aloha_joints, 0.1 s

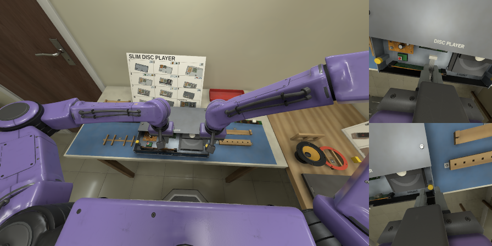R joints 147 15 36 127 -35 -49 80, 368 -95 83, 1 -1 -100, -3 -100 1, 24. L joints 96 44 80 125 -59 -100 110, 382 105 69, 0 0 -100, -3 -100 0, 11. Torso joints 665. Base. Head 2 55. Camera 122 3 589, 57 2 -82, 4 -100 0
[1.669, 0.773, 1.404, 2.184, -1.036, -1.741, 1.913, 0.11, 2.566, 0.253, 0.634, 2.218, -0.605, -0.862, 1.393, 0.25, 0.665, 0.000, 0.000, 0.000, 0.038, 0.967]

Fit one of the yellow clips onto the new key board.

[1.641, 0.759, 1.393, 2.153, -1.076, -1.720, 1.890, 0.00, 2.562, 0.250, 0.632, 2.217, -0.609, -0.857, 1.393, 0.32, 0.665, 0.000, 0.000, 0.000, 0.038, 0.967]
